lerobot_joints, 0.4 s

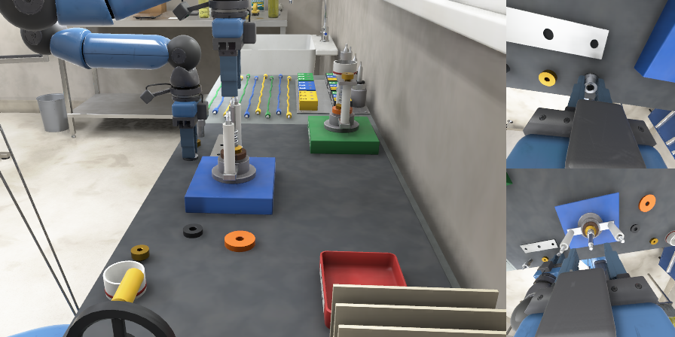R joints -22 39 68 0 -107 23, 609 4 1073, 0 0 -100, -1 -100 0, 49. L joints -6 9 80 0 -90 6, 489 173 880, 0 0 -100, 0 -100 0, 23. Torso joints 831. Base. Camera 705 -886 1288, -6 92 -39, 100 6 -1
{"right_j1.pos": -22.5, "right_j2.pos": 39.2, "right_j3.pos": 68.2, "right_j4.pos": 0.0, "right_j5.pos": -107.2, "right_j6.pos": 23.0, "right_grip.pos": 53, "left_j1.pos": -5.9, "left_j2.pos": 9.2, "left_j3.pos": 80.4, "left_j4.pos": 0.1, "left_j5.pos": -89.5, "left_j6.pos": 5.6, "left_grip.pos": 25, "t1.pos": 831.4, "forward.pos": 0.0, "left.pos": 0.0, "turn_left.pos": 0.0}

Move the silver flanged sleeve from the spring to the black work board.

{"right_j1.pos": -22.5, "right_j2.pos": 38.0, "right_j3.pos": 59.4, "right_j4.pos": 0.0, "right_j5.pos": -97.2, "right_j6.pos": 23.0, "right_grip.pos": 39, "left_j1.pos": -5.9, "left_j2.pos": 9.1, "left_j3.pos": 80.4, "left_j4.pos": 0.2, "left_j5.pos": -89.5, "left_j6.pos": 5.7, "left_grip.pos": 51, "t1.pos": 831.4, "forward.pos": -0.1, "left.pos": -0.1, "turn_left.pos": 0.0}
